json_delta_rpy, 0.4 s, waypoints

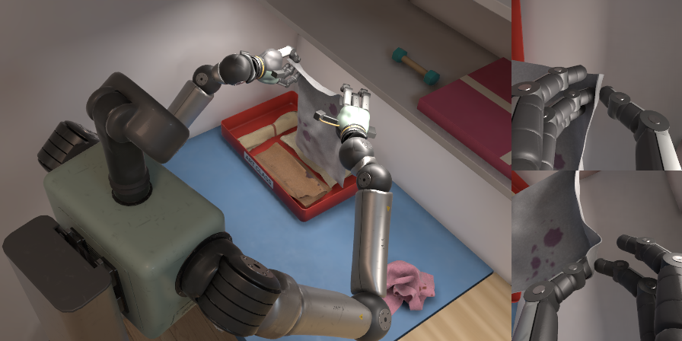R 708 6 392, 75 64 -19, 31 -7 95, 0, tips 0 -12 146, 23 30 147, 0 5 143, -23 30 147. L 753 225 379, 92 -5 -38, 38 -3 92, 0, tips 0 11 145, 23 -19 146, 0 -6 144, -23 -19 147. Base. Camera -284 -606 1349, 50 47 -73, 69 -73 1

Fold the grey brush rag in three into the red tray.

{"right": {"position": {"x": 17.8, "y": 22.3, "z": -5.1}, "rotation": {"roll": 0.0, "pitch": 0.0, "yaw": -0.1}, "thumb": {"thumb_x": 0.0, "thumb_y": 4.3, "thumb_z": -1.9}, "index": {"index_x": 0.0, "index_y": 0.0, "index_z": -0.1}, "middle": {"middle_x": 0.0, "middle_y": -7.8, "middle_z": -3.9}, "ring": {"ring_x": 0.0, "ring_y": 0.8, "ring_z": 0.6}}, "left": {"position": {"x": 18.2, "y": 21.9, "z": -3.4}, "rotation": {"roll": 0.0, "pitch": 0.2, "yaw": 2.3}, "thumb": {"thumb_x": 0.0, "thumb_y": -3.1, "thumb_z": -1.0}, "index": {"index_x": 0.0, "index_y": -0.1, "index_z": -0.1}, "middle": {"middle_x": 0.0, "middle_y": 7.2, "middle_z": -3.4}, "ring": {"ring_x": 0.0, "ring_y": 0.4, "ring_z": 0.0}}}
